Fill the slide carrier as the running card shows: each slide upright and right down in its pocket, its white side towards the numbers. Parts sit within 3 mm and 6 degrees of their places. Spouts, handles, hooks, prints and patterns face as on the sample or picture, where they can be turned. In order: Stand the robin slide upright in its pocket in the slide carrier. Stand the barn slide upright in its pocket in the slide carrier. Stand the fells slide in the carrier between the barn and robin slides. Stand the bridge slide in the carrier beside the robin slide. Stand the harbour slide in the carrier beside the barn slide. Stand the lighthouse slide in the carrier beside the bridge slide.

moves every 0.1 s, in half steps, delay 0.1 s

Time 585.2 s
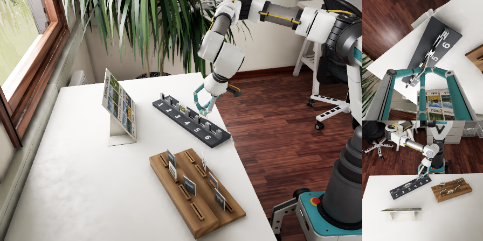C535 R515660503471587539420501440000t500492699i504502700m495502699e556578559

hold
R500500498
R498502498498498500500
R498506498
R500508498
R502510498
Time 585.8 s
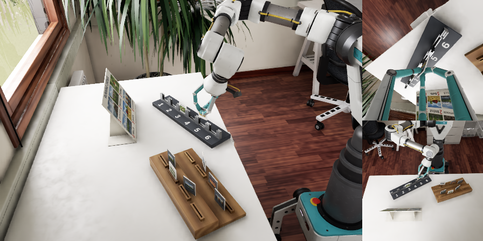C535 R515661502471588538421500439000t500492699i504502700m495502699e556578559

R500512500
R500512500502500502500
R502512498504500504500
R504512494508500506500
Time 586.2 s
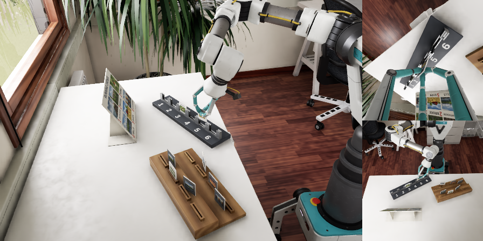C535 R515663503471588538421500439000t500492699i504502700m495502699e556580559

R506512492512500509500
R509512490513500511500
R509512488515500511500
R511514489515500511500e484492459
